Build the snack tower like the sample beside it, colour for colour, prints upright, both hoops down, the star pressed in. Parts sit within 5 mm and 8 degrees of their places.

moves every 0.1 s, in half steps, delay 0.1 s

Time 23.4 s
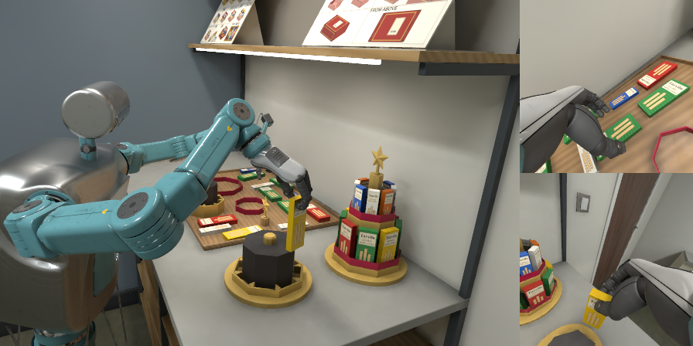C519 R525581436531591528568499427011t515532624i521558626m504559625e458572387 L511622592504598479408496462061t515491625i521416625m504415625e420600604

R487528514500510500500e501498504 L503542510503494497500
R488518516e501498504 L502528499
Re498496499 L501510498
hold
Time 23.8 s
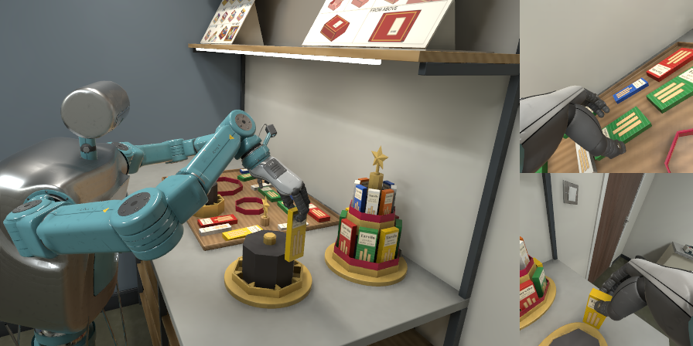C519 R524587437534591526561500421011t515532624i521558626m504559625e458572387 L512630596508598483410500456061t515491625i521416625m504415625e417603605

hold
hold
R498518501501500502500 L503518497
R496538501502502501500 L504534493500502500500
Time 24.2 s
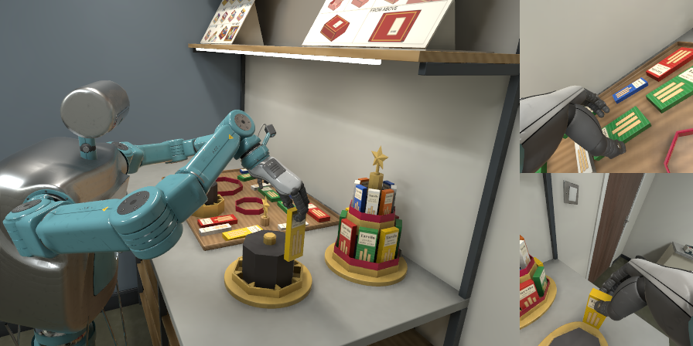C519 R524587437534591526561500421011t515532624i521558626m504559625e458571387 L512630596508598483410500456061t515491625i521416625m504415625e417603605

R494552502502502501500 L506540492
R494554502503502503500 L504532493
R494548502503502503500 L501518496
R495540504502502501500
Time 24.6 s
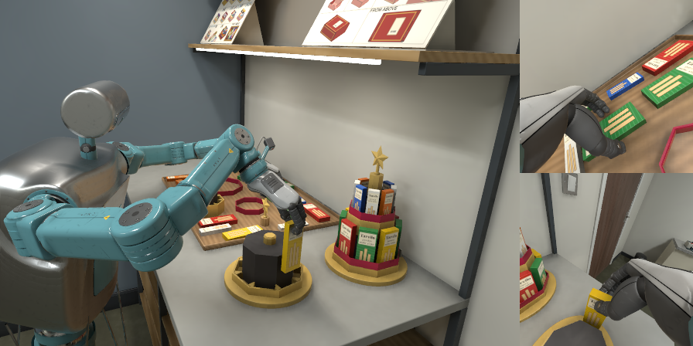C519 R523596437532591527560502420011t515532624i521558626m504559625e459577385 L513637594508598483410500457061t515491625i521416625m504415625e417605604

R495532506 L500502500
R497524505
R499512502 Lm500500501
hold
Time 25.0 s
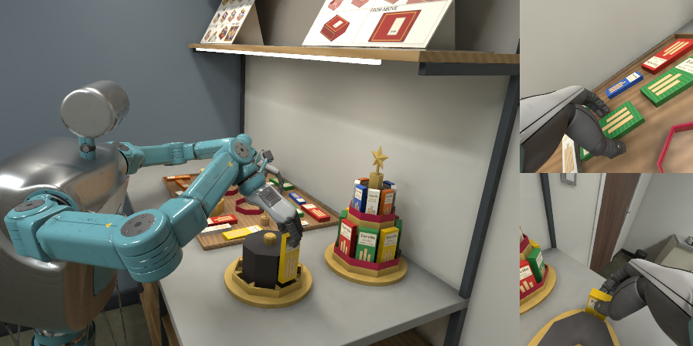C519 R522603438532591528559503420011t515532624i521558626m504559625e459581384 L513638594508598483410500457061t515491625i521416625m504415625e417605605

hold
hold
R500502500501502502500 Lt500495500i500505500m500505500
R499506502499504502500
R499514502498504501500 Li500505500m500505500
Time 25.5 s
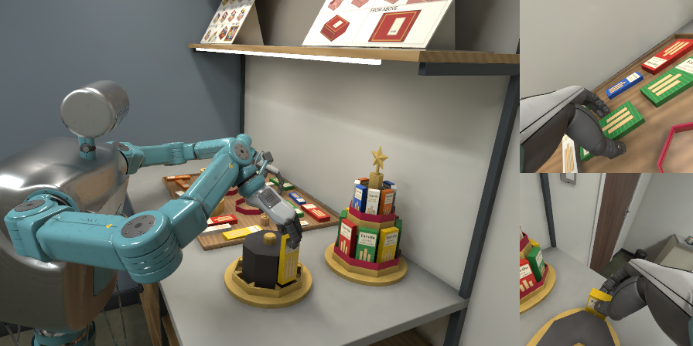C519 R522604438532591527559504419011t515532624i521558626m504559625e459581384 L513638594508598483410500457060t515491625i521416625m504416625e417605605

R501518502e499502498 Lt500496500i500505500m500505500
R500512500 Lt500496500i500505500m500505500
Lt500496500i500505500m500505500
Lt499496500i500505500m500505500
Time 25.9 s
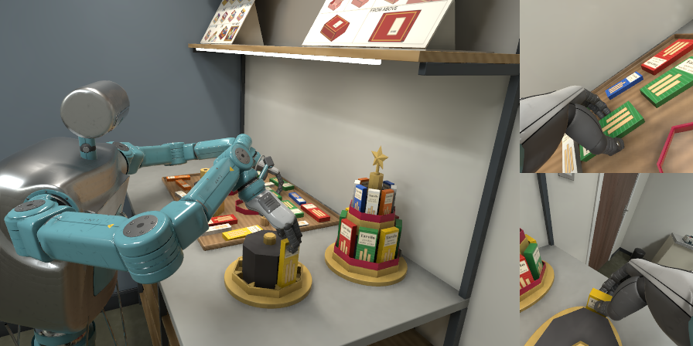C519 R522607438532591526557503418011t515532624i521558626m504559625e459581384 L514638594508598483410500457049t516486625i521423625m504421625e417605604

R500500500 Lt499496500i500504500m500505500
Lt500501500i500499500m500505500
R499504502t500508498i500492497 Lm500505500
R497512503498500499500 Lt500497500i500502500m500501500
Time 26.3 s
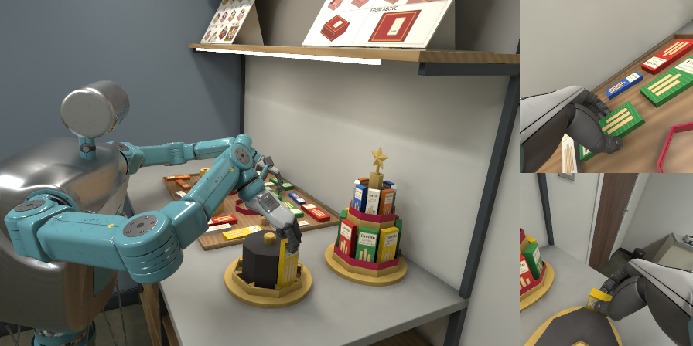C519 R522607438532591526557503418011t515532624i521558626m504559625e459581384 L513638594508598483410500457044t515484625i521426625m504425625e417605604

R495516504495500497500 Lt500492499i500505500
R497518505497500497500 Lt500487498i500508499m500501499
R499514504497500497500
Lt500488498i500508498m500504499
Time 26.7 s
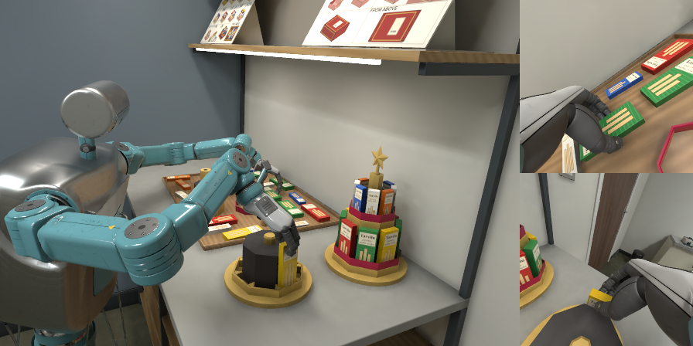C519 R521609439534591524557501418011t515532624i521557625m504559625e460582384 L513638594508598483410500457042t515483624i521427626m504426625e417605604

hold
hold
R500500500t501505499i500497499m500499500 L496476499499502498500t501489499i500507499
R500498500t501500500i500499500m500499500 L488454493499508498500
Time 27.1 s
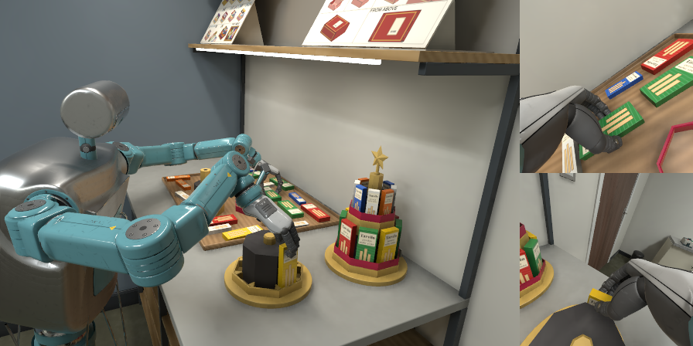C519 R521610439534591523557499418011t515532624i521557625m504559625e460583384 L513638594508598483410500457040t515482624i521427625m504426625e417605604

Rt500499500i500501500m500501500 L475448472502518493500
R500496500t500498500i500502500m500502500 L465458446503528491500
R500492500t500498500i500502500m500503500 L459468431505532488500
R500488500t500498500i500503500m500503500 L456476428505534488500
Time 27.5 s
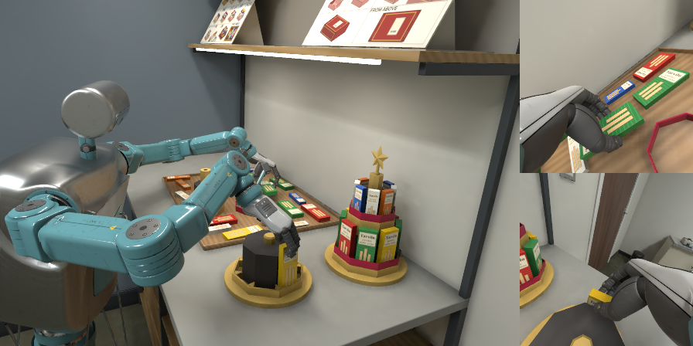C519 R521610439534591523557499418015t515530624i521559625m504560625e460583385 L509629588510598483405505468041t515482625i521427625m504426625e412603607

R500478500t500492500i500510500m500509500 L455480426505536488500
R498466501i500511500m500510500 L455482424505536488500
R497458503501498504500m500508500e495464504 L456482423507536488500
R494460508502496506500t500498500e493456504 L456482423507536488500
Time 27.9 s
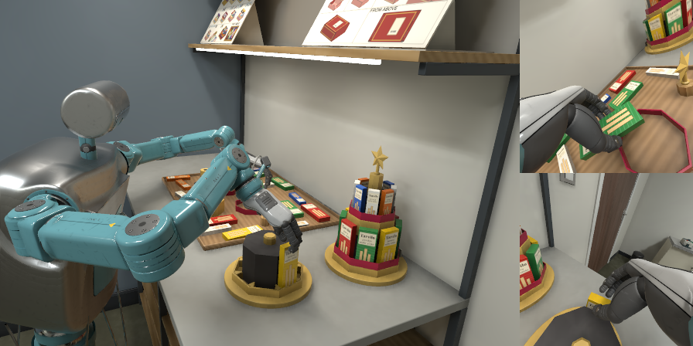C519 R521605439534591524557499418029t515524624i522567625m504568625e460581385 L500624573515598485401514493041t515482625i521427625m504426625e405600610

R493470511502494508500e496466507 L456482423507536488500
R493480512502492508500e497480505 L457484425507536489500
R490482515503490510500e498480509 L459484425507536489500
R485480519504488513500e497472511 L460484426507536488500
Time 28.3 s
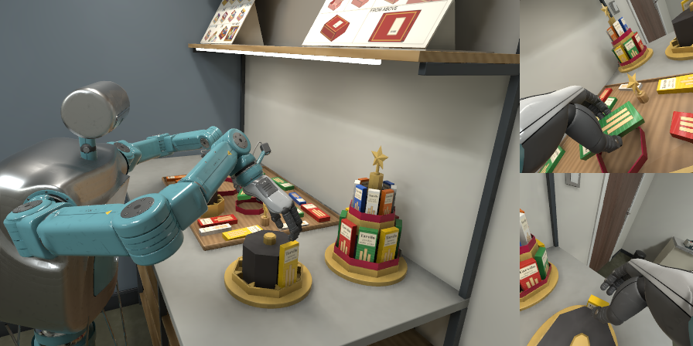C519 R519599441529592526561504421035t515522624i522571626m504572625e459574386 L490621557520597486405523520041t515482625i521427625m504426625e401599611

R482482524505486517500e497474511 L462484428509534489500
R481482528506484519500 L464482429509534489500
R481484528508484521500 L466482429509536489500
R479486529508484521500e503486516 L469484430509536489500
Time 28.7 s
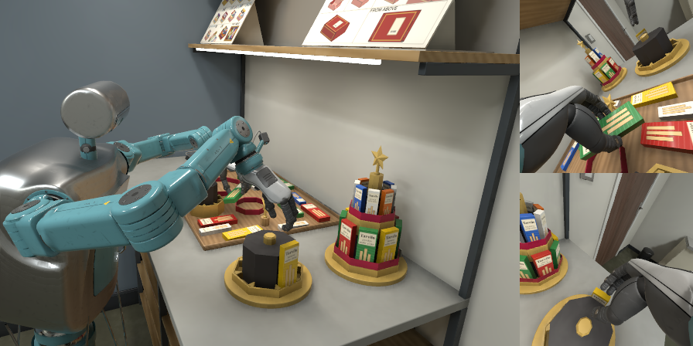C519 R515595447515594531567514427035t515522624i522571626m504572625e458569389 L482617541525596486415529544041t515482625i521427625m504426625e403599610

R479488529508484519500e499478511 L471484431511534488500
R481488528509484518500e499484511 L472484433511534488500
R479488529509484518500 L474482435511534488500
R479492529510484520500 L477484436514534490500t502489498
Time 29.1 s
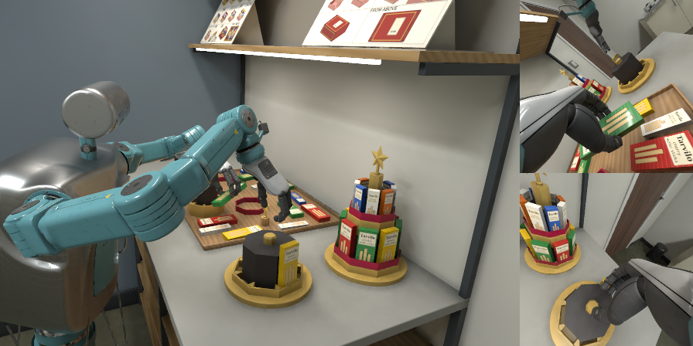C519 R511592453498592538572528437035t515522624i522571626m504572625e458566392 L476613527530594487432531566041t515482625i521427625m504426625e411601608

R481492528512484519500 L482484439514534490500
R481490528511484517500 L484484438511534488500
R481488528511484517500 L486484439512534490500
R479490529511484517500 L489482443514534490500
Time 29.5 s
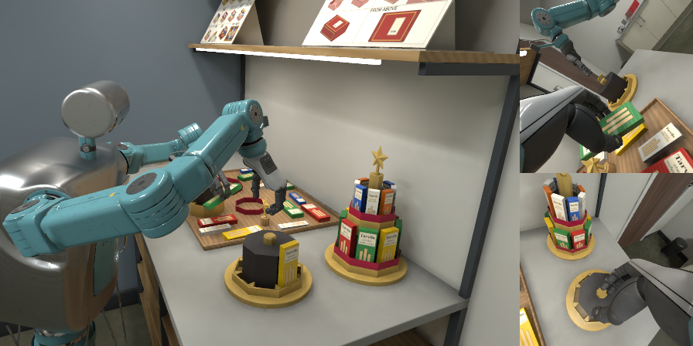C519 R506590459481588544574542448035t515522624i522571626m504572625e460566395 L472610514535593488453529584040t516482624i521427625m504426625e423602602

R479492529513486517500 L492482446516534489500
R479490529513486517500 L492484446516534489500
R479490529515486516500 L494484445516532489500
R479492529515486516500 L497484447516532489500
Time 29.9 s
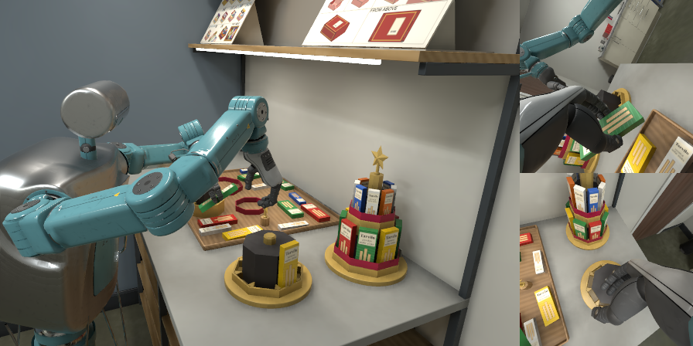C519 R501587466465580549573556461035t515522624i522571626m504572625e461567399 L470606502539591489477521595040t516482624i521427625m504426625e435601593

R479494529516486518500 L497482447516532489500
R477494530515486516500 L497484449516532489500
R477496528515488516500 L497484453516530489500
R476498526515490514500 L498486457514526492500
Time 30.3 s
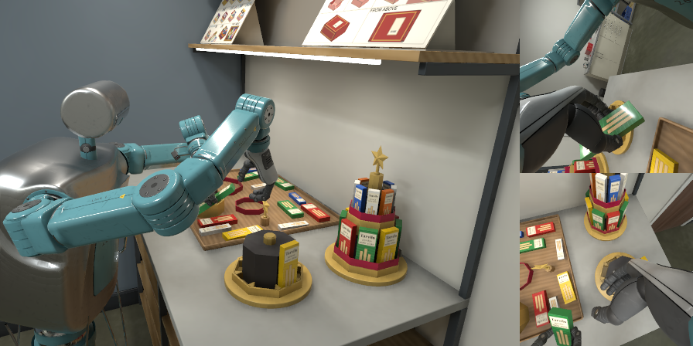C519 R496585472451569553569568475035t515522624i522571626m504572625e462569402 L470603491544589490502511599040t516482624i521427625m504426625e446597582

R474502524514492513500 L497488463510522493500e524474462
R471508521511494509500e502510491 L498492471508518493500
R470516513506496505500e499510484 L499494484505510496500
R473518508e499512484
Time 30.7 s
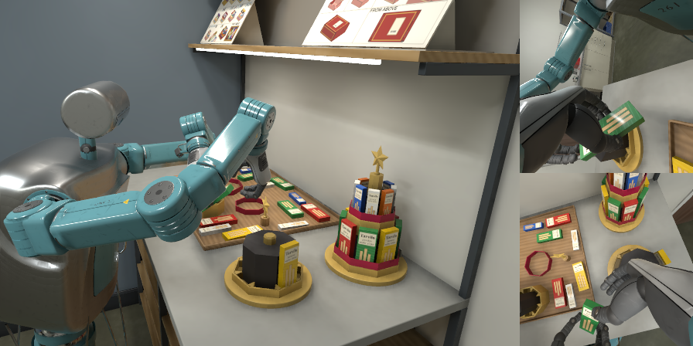C519 R490586478441559555564576486035t515522624i522571626m504572625e463572402 L469601483547588490519501598040t516482624i521427625m504426625e451592573

R485514505e502512493 Lt500490499i499508499m500503500
hold
hold
R499500498
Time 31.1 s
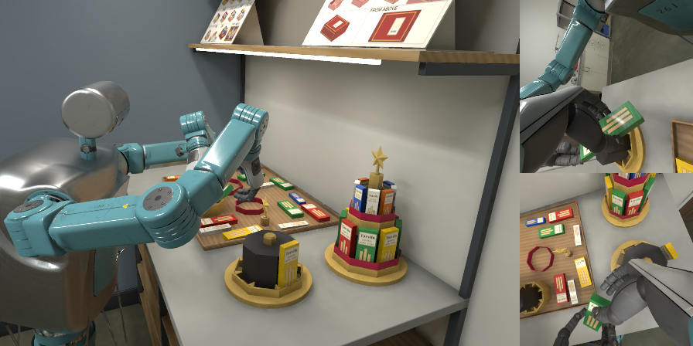C519 R486588479441559555563576487035t515522624i522571626m504572625e464574400 L469600482547587490520500598041t515482625i521427626m504426625e452591572

hold
hold
R504504499505498503500
R506510498508496506500
R496518501 Lt500489498
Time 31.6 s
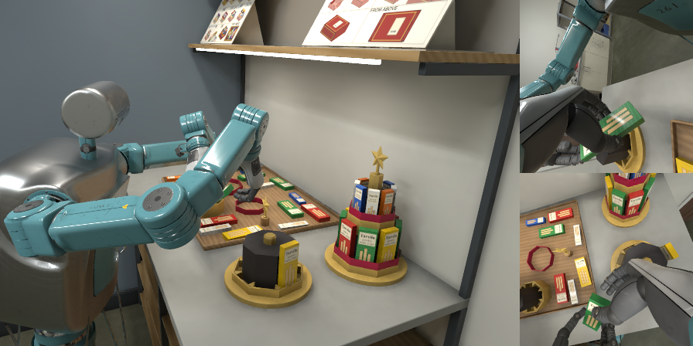C519 R486588478440558556563577488035t515522624i522571626m504572625e464575400 L469600482547587490520500598041t515482625i521427626m504426625e452591572

R481520506
R476518505 L498500501
R484514503
R492506500
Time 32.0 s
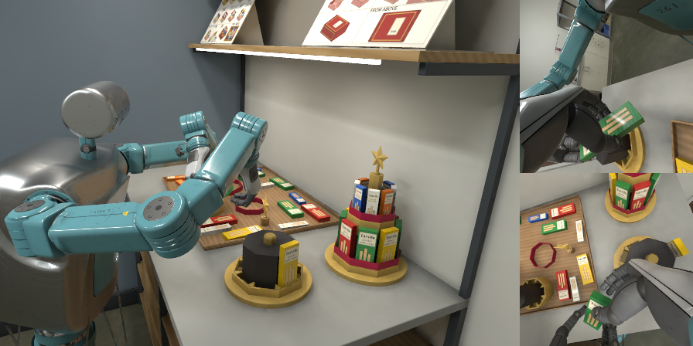C519 R484592479438555556562578491035t515522624i522571626m504572625e464578398 L469600482547587490520500598040t515482624i521427626m504426625e452591572

R496502501
hold
hold
Rt500504500i500497500m500497500
Rt500506500i500494500m500495500
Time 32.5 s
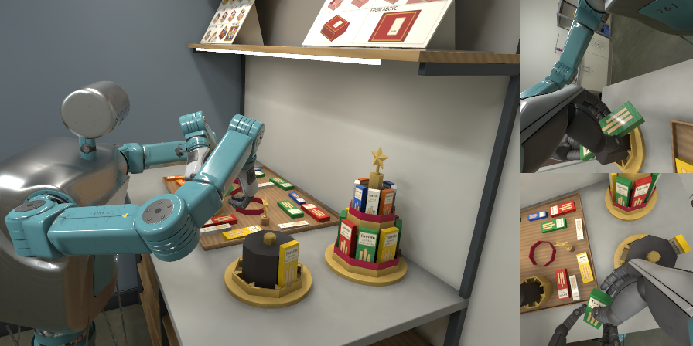C519 R483593479438555556561578491035t515522624i522571626m504572625e464579397 L469600482547587490520500598040t515482624i521427626m504426625e452591572

Rt500506500m500495500
Rt500505500i500494500m500495500
Rt500505500i500494500m500495500
Rt500504500i500494500m500495500
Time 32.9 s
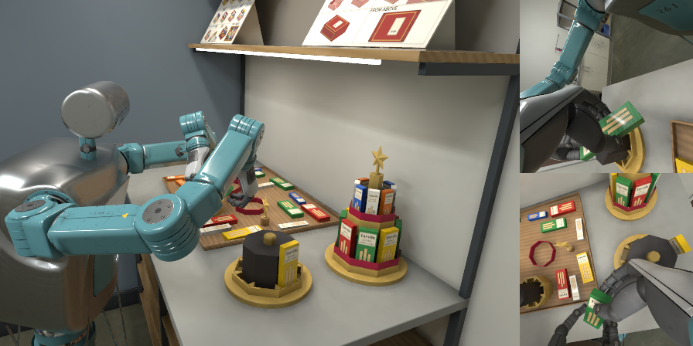C519 R483593479438555556561578491022t515528624i522564626m504566625e464579397 L469600482547587490520500598040t515482624i521427626m504426625e452591572

Rt500504500i500494500m500495500
Rt500505500i500494500m500495500
Rt500500499i500499500m500495500
Rm500495500
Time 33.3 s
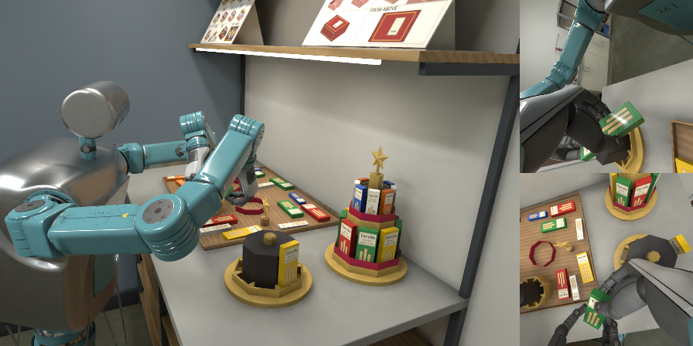C519 R483593479438555556561578491013t515531625i522559626m504560625e464579397 L469600482547588490520500598041t515482624i521427626m504426625e452591572

Rt500504499i499496499m500499500
Rt501509498i499493498m500500499
Rt501513497i499491497m500499498
Rt501514497i499491497m500497498
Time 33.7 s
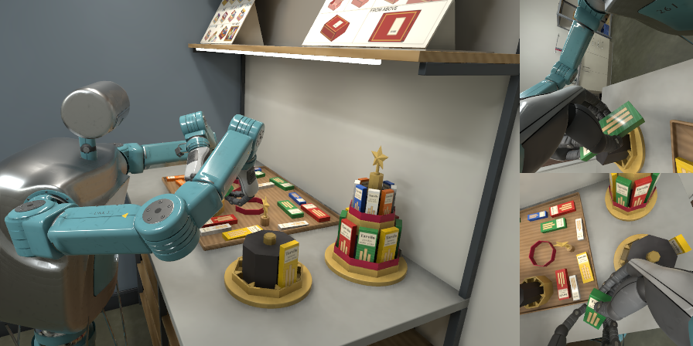C519 R483593479438555556561578491012t515531624i521558626m504559626e464579397 L469600482547587490520500598041t515482624i521427626m504426625e452591572

Rt501513497
Lt499489498
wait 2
R500498500 L500498500t500494499i500504499m500502499
Lt501500500i500500501m500501500
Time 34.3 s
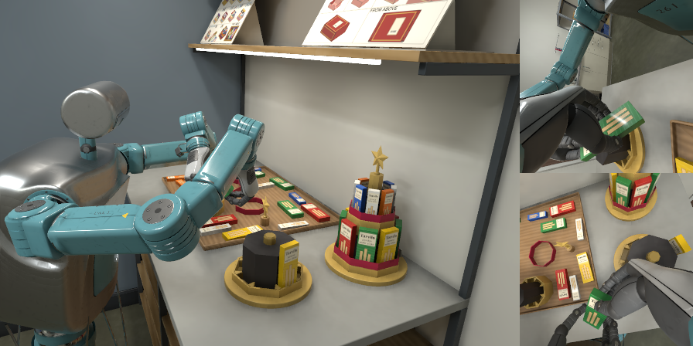C519 R483593479438555556561578491011t515532625i521558626m504559625e464579397 L469600482547588490520500598041t515483624i520427626m504426626e452591572

R500498500 L500496500t500501500i500499500m500499500
R502496499 L498494501t500501500i500498500m500498500
R513490494499500496500 L492476509498496501500t500502500i500498499m500497500
R522486489500500492500 L487462519497490503500t500502500i500497500m500497500
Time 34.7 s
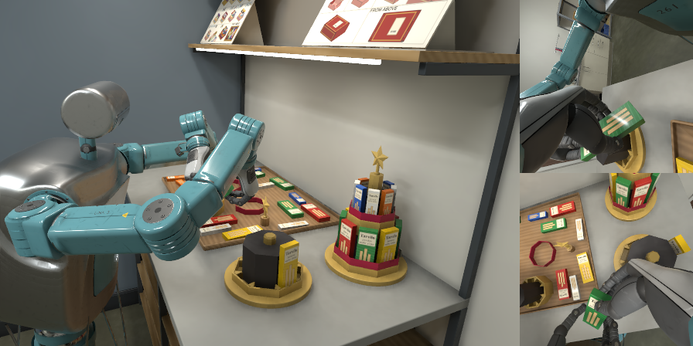C519 R483592479438555556561578491011t515533625i521558626m504559625e464578397 L469600482547587490520500598045t515485624i521425626m504425626e452591572

R518488484497500484500 L499472532492480507500t500507500i500491500m500492500
R508494479498500478500 L518492541488472510500i500491500m500492500
R502500479496500474500 L533506547485468513500
R500502477496500472500 L537512547485468513500
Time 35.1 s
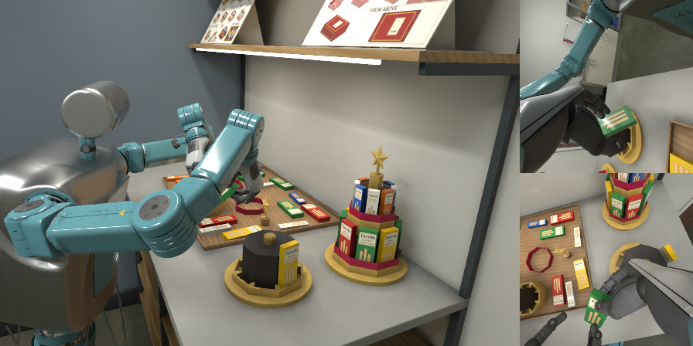C519 R486590476444562555569571490011t514533625i521558626m504559625e463576395 L469595488545589491507506600057t515490624i521418626m504417626e449589577

R497506476496500472500 L537516547486466510500
R495506476496500472500 L538518545488466510500
R493506477494500473500 L538520545489466512500
R493506477494498473500e484496467 L539520547489466512500
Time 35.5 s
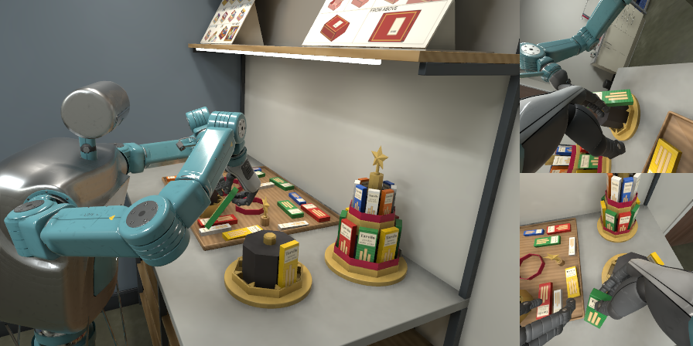C519 R486592471459574554582555488011t514533625i521558626m504559625e460576388 L477598498539592492482516597062t515491624i521415626m504415626e443594585

R494508479494498473500e481494464 L539518547488466510500
R493508477494498473500 L540518544488466510500
R493508477494498473500 L540518544489464512500
R494510479494498473500 L538520545491464511500
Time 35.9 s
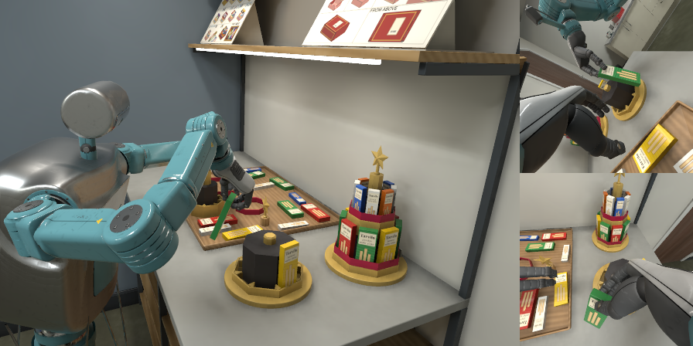C519 R486594466474583550592537487011t514533625i521558626m504559625e456575381 L485602508533594493457522588062t515491624i521415626m504415626e438597591

R494510479494498473500 L538520545493464511500
R496510478494498473500 L539520547492464509500
R498510480495500474500 L539518547492466509500
R501510481493500477500 L539518547493464511500
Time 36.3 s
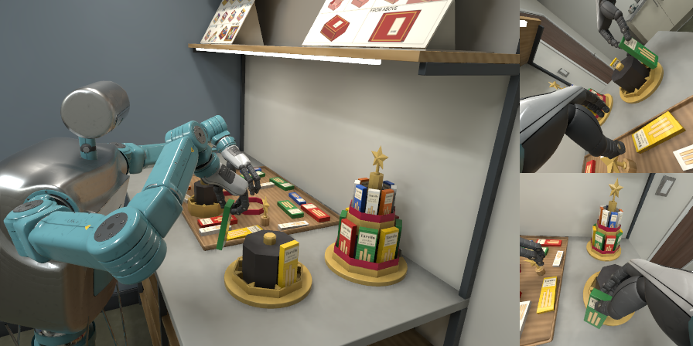C519 R485596461491589546598516487011t514533625i521558626m504559625e453576375 L493606517527596495434523572062t515491624i521415626m504415626e434599594

R508512483494498481500 L538518545493464511500
R514516485495498485500 L540520544495464510500
R522518489 L540520544495464510500
R524516495 L538520545494464508500
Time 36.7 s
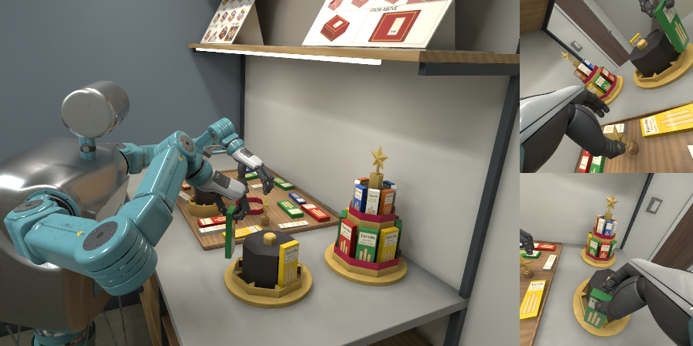C519 R487599458504591542599501487011t514533625i521558626m504559625e451578371 L501610527521598496416520551062t515491624i521415626m504415626e433600595

R516510497 L538518545496464507500
L539518547497464509500e507494496
L540516544497464509500
L538518545498462509500
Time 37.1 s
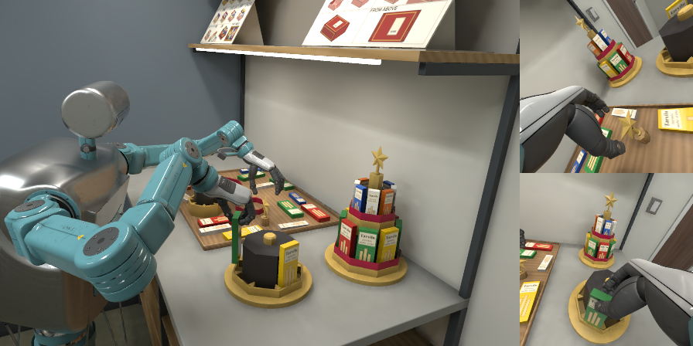C519 R490601457505591542599501487011t514533625i521558626m504559625e451580371 L509614537515599497405515527062t515491624i521415626m504415626e434601594

R500500500499500498500 L538520545498462509500
R500500500 L538520545498464509500
L541518546498464509500
L540520544500464508500
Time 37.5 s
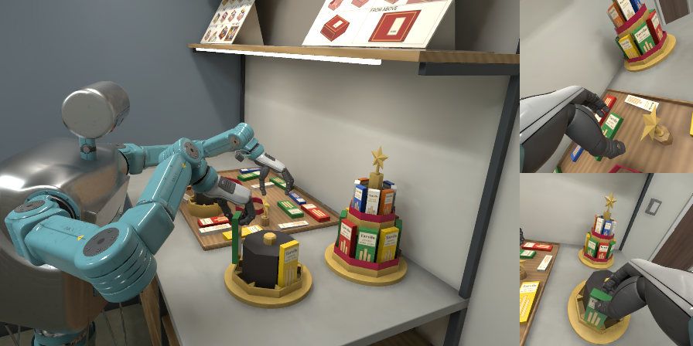C519 R490601457506591542599500487011t514533625i521558626m504559625e451580371 L517618546509600498400509500062t515491624i521415626m504415626e437600591

Rt501511497i500490497 L538522543500464508500
L535522542502464506500
L533524540502468506500
L529526533502474506500
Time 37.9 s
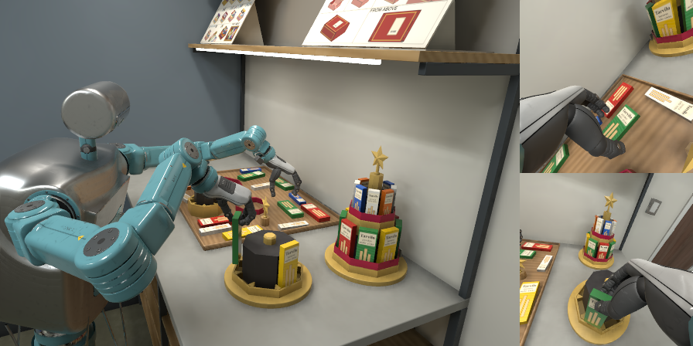C519 R490601457506591541599500487011t514532625i521558626m504559625e451580371 L525623556503600499404502474062t515491624i521415626m504415626e442600587

L519532522501484504500
L509536510500492500500
L503526503500496500500
hold
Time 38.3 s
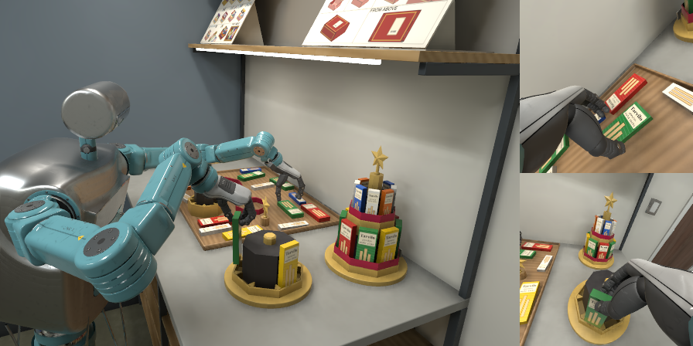C519 R490601457506591542599500487011t514532625i521557626m504559625e451580371 L529629561500600500408500461062t515491624i521415626m504415626e444602584

hold
hold
R504502499502504499500 L500518500
R508504498501506498500 L500536500
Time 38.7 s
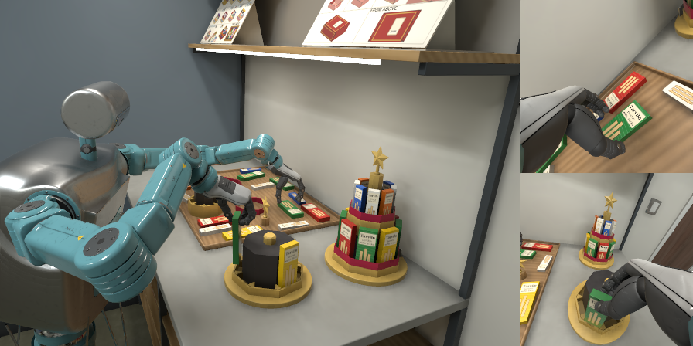C519 R490601457506591542599500487011t514532625i521557626m504559625e451580371 L529630561500600500408499460062t515491624i521415626m504415626e444602583

R510510497 L499542498
R506514498 L499532498e495508504
L499518498
R500502500 L498506501
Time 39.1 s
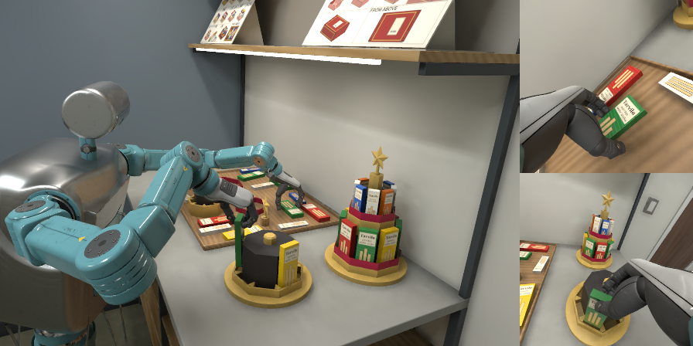C519 R492603456508591542599499485011t514532625i521557626m504559625e451581371 L529638560500600500408499460062t515491624i521415626m504415626e443605584

Rt503512496m500498499
hold
hold
R502502499502502499500 Lt501494500i500504500m500505500
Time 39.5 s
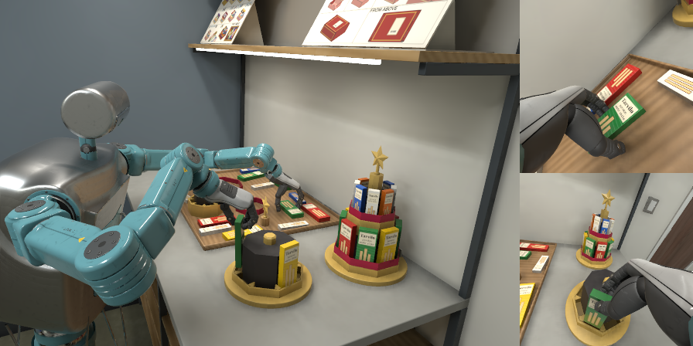C519 R492603456508590542599499485011t514532624i521558626m504559625e451582371 L529638560500600500408500461062t515491624i521415626m504415626e443605584

R502506501
R502512499 Lt500494500i500504500m500505500
R502516499 Lt500495500i501505500m500506500
R502512499 Li501505500
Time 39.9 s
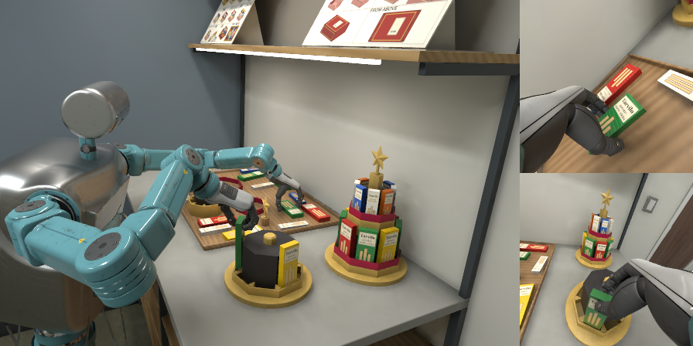C519 R492605456508590543599499484011t514532624i521558626m504559625e451582370 L529638560500600500408500460053t515486624i521419626m504419626e443605584

Lt500496500i500505500m500506500
Lt500496500i500506500m500506500
R498500501 Lt500496500i500506500m500506500
Lt500499500i500501500m500501500
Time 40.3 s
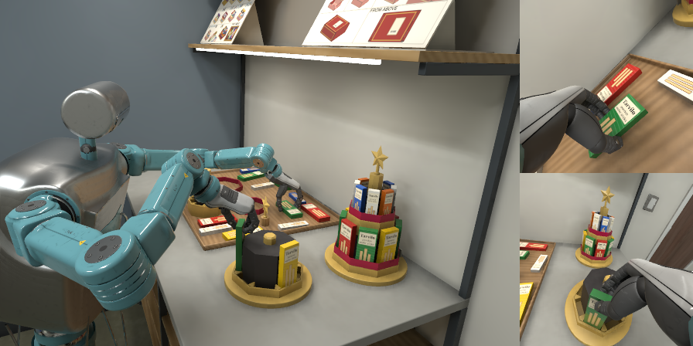C519 R493606456508590543599499484011t514532624i521558626m504559625e451583370 L529638561500600500408500460044t515483625i521424626m504424626e443605584

R500504500 Lt500494499i500502499m500501499
R502512499500502500500 Lt501490499i500504499m500502499
R502518499 Lt501489498i500506499m500503499
R504518499 Lt501489498i499508499m500505499
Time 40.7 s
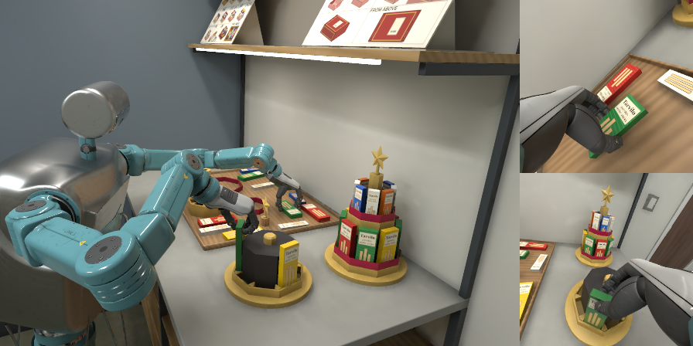C519 R493607456509590543599499483011t514532624i521558626m504559625e451584370 L529638560500600500408500460042t515482624i521425625m504425625e443605584

R504514499501500502500 Lt500489498
Re498496499
Rt503511497i499490496
hold
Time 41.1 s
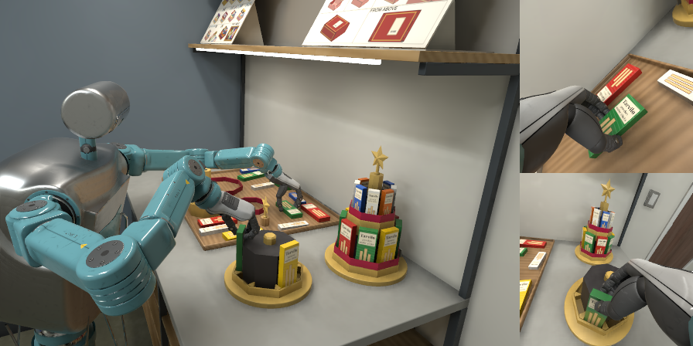C519 R493610456508590543599500483011t514532624i521558626m504559625e451585370 L529638560500600500408500460040t515481624i521426625m504426625e443605584

hold
Rt502508498i499492497 L499476498500502500500
R500498500t500503499i500497499m500499500 L494450493498504501500
Rt500499500i500501500m500501500 L480432483491512505500
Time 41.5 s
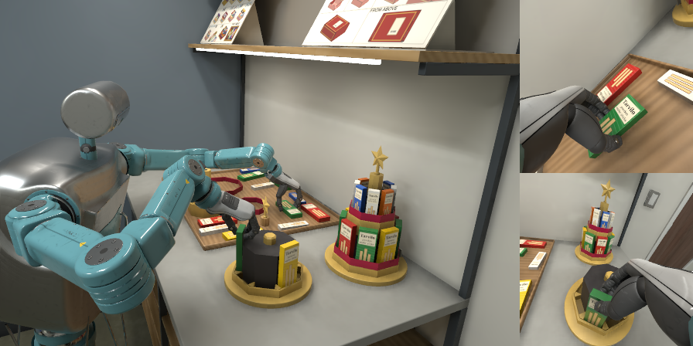C519 R493610456508590543599499483011t515532624i521557626m504559625e451584370 L529637560499600500408499461040t515481624i521426625m504426625e443605584

R500496500t500499500i500501500m500502500 L467430472485520506500
R500494500t500499500i500502500m500503500 L458432464479526508500
R500486500t500498500i500502500m500503500 L454436464478528509500
R498466501t501495500i500507500m500506500 L453442462477530507500
